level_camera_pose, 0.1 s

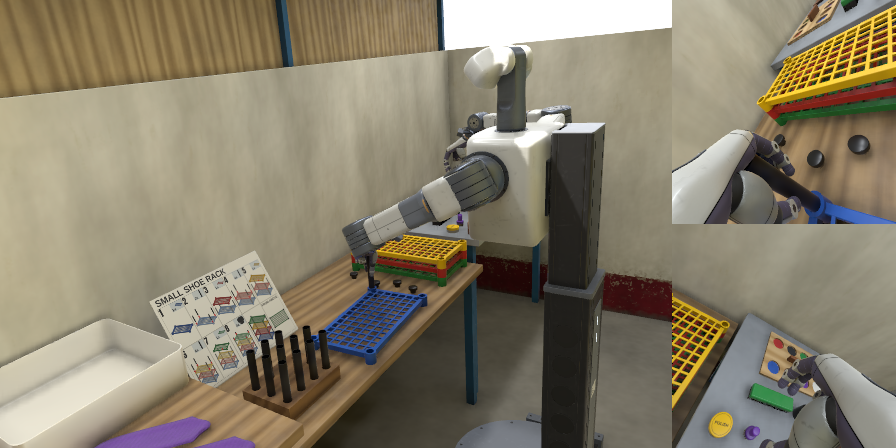R 453 477 2125, 0 100 0, -67 0 74, 60, tips 15 9 124, 24 84 125, 6 84 125, -10 40 66, -21 39 60. L 54 744 1768, -2 99 15, 14 15 -98, 21, tips 15 -29 124, 24 -66 125, 5 -64 125, -10 -43 56, -22 -41 51. Base. Camera 848, -3 30 95, 100 10 0
R613619781500600500433500574060t500500500i500500500m500500500r500500500l500500500 L514686692498599515514515402021t500500500i500500500m500500500r500500500l500500500 B500500500

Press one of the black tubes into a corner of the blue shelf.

Ri500501500m500501500r500500499 L514693692498599514514514402023t500501500i500501500m500498500r500502502l500501501
